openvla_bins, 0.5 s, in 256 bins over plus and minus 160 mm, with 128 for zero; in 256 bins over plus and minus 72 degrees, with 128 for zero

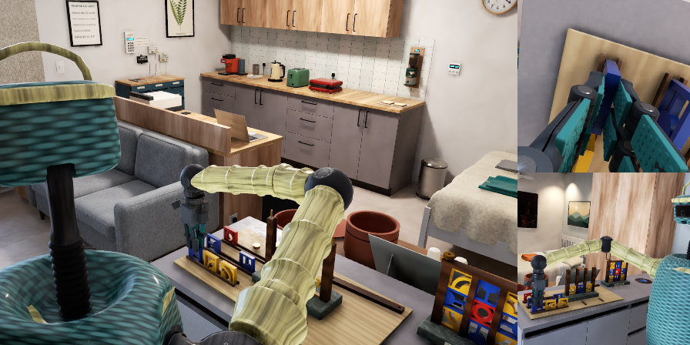R -207 232 1452, -4 93 36, 68 -24 69, 11. Base. Camera 821, 4 -93 -36

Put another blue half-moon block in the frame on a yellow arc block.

131 91 112 128 128 128 0 128 128 128
